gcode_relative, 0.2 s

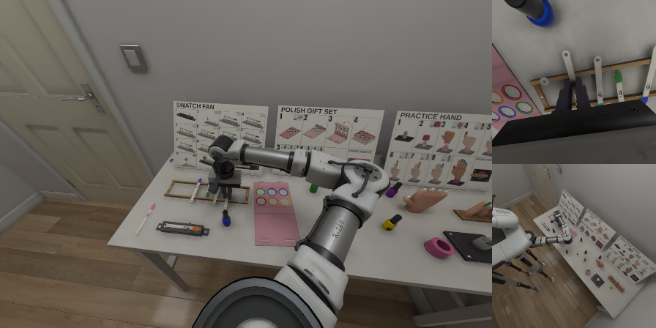R 634 146 23, 0 0 -100, -7 100 0, 9. Base. Camera 253 13 544, 73 11 -67, 15 -99 0

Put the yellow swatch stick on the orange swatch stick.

G91 G1 X-0.1 Y0.1 Z15.9 A0.0 B0.0 C0.0 S0.1
